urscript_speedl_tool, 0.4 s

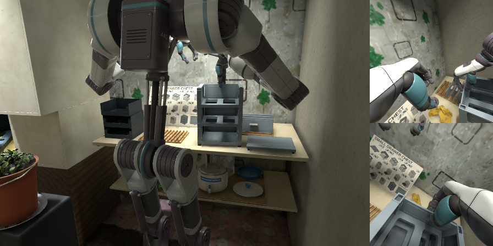R 206 181 1488, 0 100 2, 22 -2 98, 3, tips 21 46 153, 31 69 155, 6 70 154. L 36 35 1586, 43 89 -15, -78 29 -55, 44, tips 21 -26 154, 30 -90 155, 5 -91 155. Base. Camera 1253, -1 27 96, 100 3 0

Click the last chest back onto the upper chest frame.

speedl(in_tool([0.000, 0.000, -0.013, 0.00, 0.00, 0.00]), a=5) # right
rq_move(215) # right
set_thumb([0.000, -0.024, 0.000]) # right
set_index([0.000, 0.026, -0.002]) # right
set_middle([0.000, 0.023, 0.000]) # right
speedl(in_tool([0.000, 0.000, 0.000, 0.00, 0.00, 0.00]), a=5) # left
rq_move(159) # left
set_thumb([0.000, 0.000, 0.000]) # left
set_index([0.000, 0.000, 0.000]) # left
set_middle([0.000, 0.000, 0.000]) # left
set_base([0.000, 0.000, 0.000])
